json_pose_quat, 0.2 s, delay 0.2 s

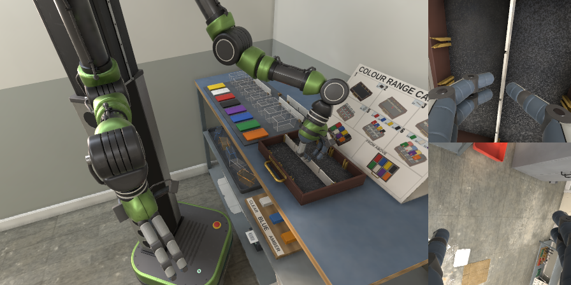R 295 -427 173, 46 -31 -83, 69 -47 56, 126, tips 0 -75 146, 12 74 147, -12 74 147. L 570 72 70, 14 12 -98, -78 -60 -18, 16, tips 0 17 145, 12 -16 147, -12 -16 147. Base. Camera 513 -628 643, -31 73 -60, 94 33 -9
{"right": {"position": [0.295, -0.427, 0.173], "rotation": [0.257, 0.845, 0.448, 0.135], "gripper": 0.126, "thumb": [0.000, -0.075, 0.146], "index": [0.012, 0.074, 0.147], "middle": [-0.012, 0.074, 0.147]}, "left": {"position": [0.570, 0.072, 0.070], "rotation": [0.084, -0.893, 0.442, -0.034], "gripper": 0.016, "thumb": [0.000, 0.017, 0.145], "index": [0.012, -0.016, 0.147], "middle": [-0.012, -0.016, 0.147]}, "base": [0.000, 0.000, 0.000]}

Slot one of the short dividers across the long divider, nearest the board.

{"right": {"position": [0.294, -0.427, 0.173]}, "left": {"position": [0.538, 0.143, 0.102], "rotation": [0.113, -0.889, 0.440, -0.047], "thumb": [0.000, 0.018, 0.145]}}
